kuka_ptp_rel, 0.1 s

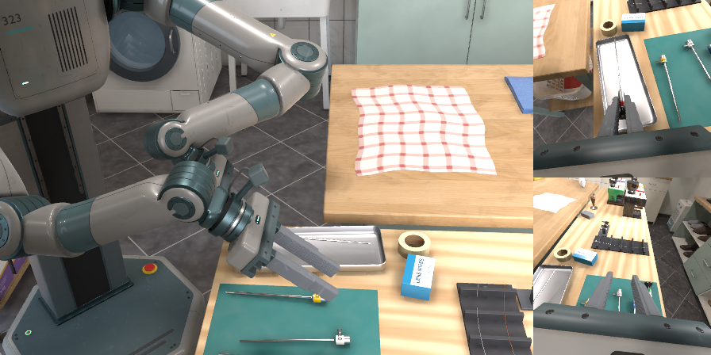R joints 55 1 -38 71 -143 63 -4, 842 105 140, 57 54 -62, 69 -73 0, 42. L joints 70 25 -91 115 -139 115 129, 590 164 49, 43 43 -80, 70 -71 -1, 13. Torso joints 697. Camera 1357 -388 827, -66 49 -57, 63 78 -5

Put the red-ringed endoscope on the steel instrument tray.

R: PTP_REL {A1 0.09, A2 -0.05, A3 0.01, A4 -0.30, A5 0.09, A6 -0.15, A7 -0.16}
L: GRIP(0.0)
